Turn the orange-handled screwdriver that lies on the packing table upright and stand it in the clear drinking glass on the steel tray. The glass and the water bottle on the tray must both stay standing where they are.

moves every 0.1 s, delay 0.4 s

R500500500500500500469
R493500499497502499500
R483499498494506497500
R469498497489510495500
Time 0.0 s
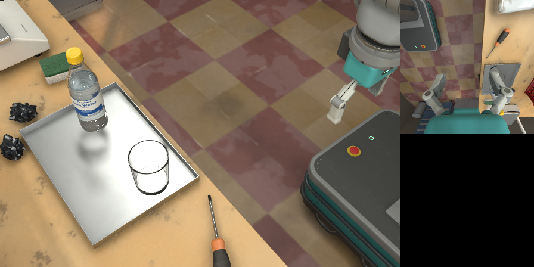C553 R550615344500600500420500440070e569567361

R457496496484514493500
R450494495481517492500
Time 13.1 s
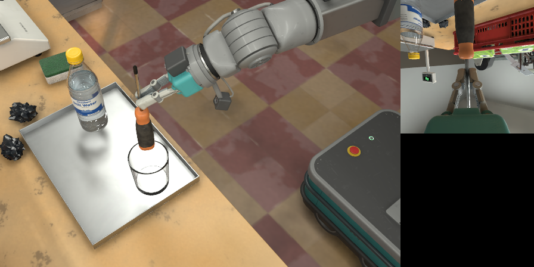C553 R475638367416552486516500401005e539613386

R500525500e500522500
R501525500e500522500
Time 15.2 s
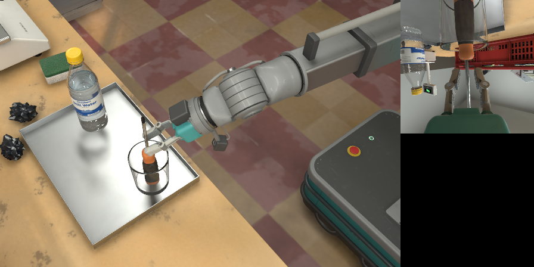C553 R475667367416552486516499401028e539642386

hold
R503500501
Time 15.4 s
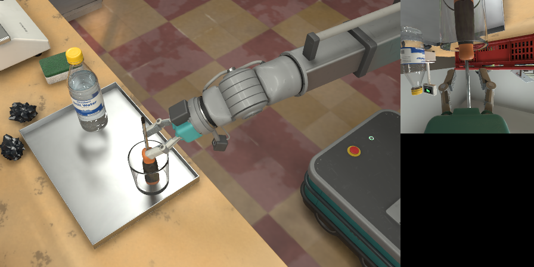C553 R475667367416552486516499401039e539642386

R510500502
R520500504
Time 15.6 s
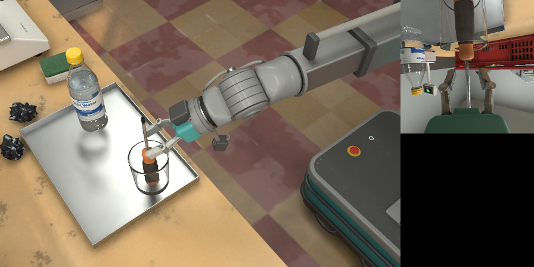C553 R475667367416552486516499401039e539642386

R530499505
R536499506
R538500506
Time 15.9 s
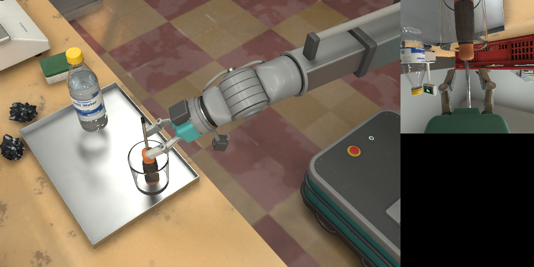C553 R475667367416552486516499401039e539642386

R534500506
R527500505
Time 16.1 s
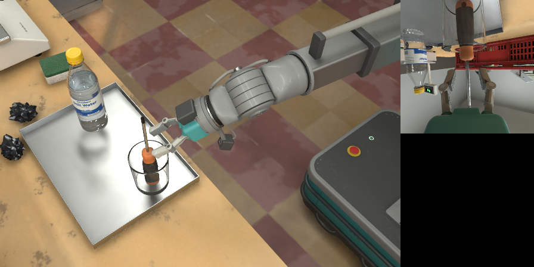C553 R479667368416552486516499401039e543642387

R518500503
R508500501
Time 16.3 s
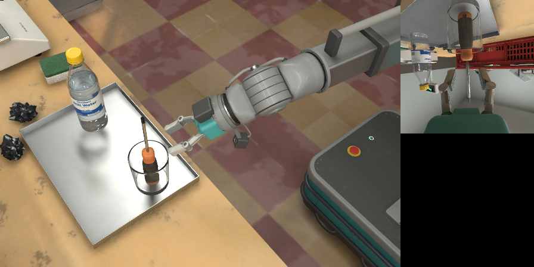C553 R487667369416552486516499401039e551642388

hold
hold
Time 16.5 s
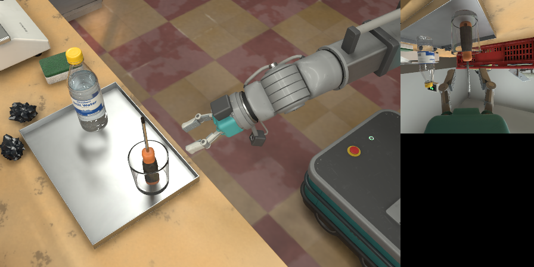C553 R495667370416552486516499401039e558642390

hold
hold
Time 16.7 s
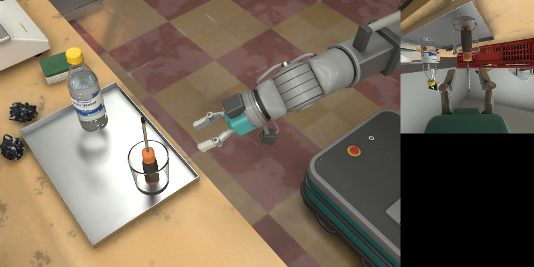C553 R499667371416552486516499401039e562642391

hold
hold
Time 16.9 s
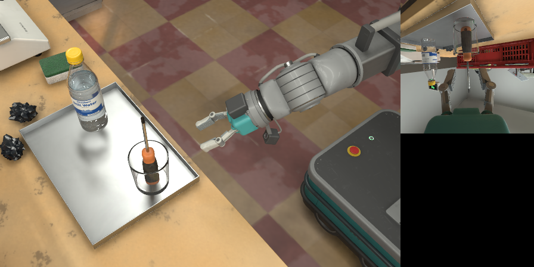C553 R500667371416552486516499401039e563642391

hold
hold
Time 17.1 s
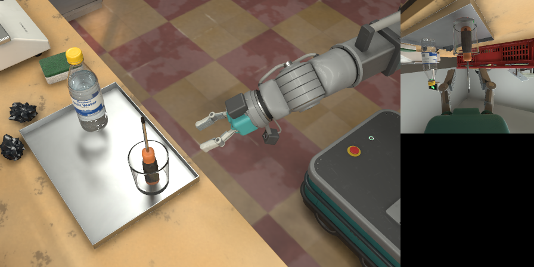C553 R500667371416552486516499401039e563642391

hold
hold
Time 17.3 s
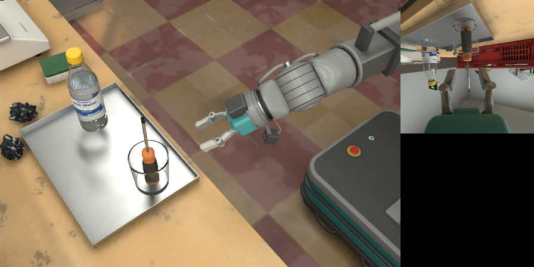C553 R500667371416552486516499401039e563642391

hold
hold
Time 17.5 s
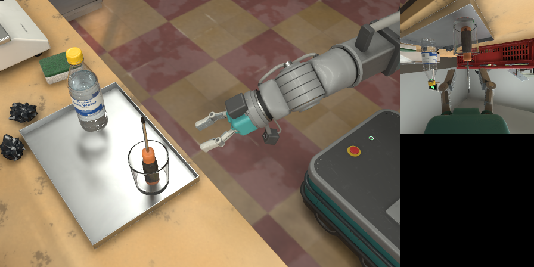C553 R500667371416552486516499401039e563642391

done
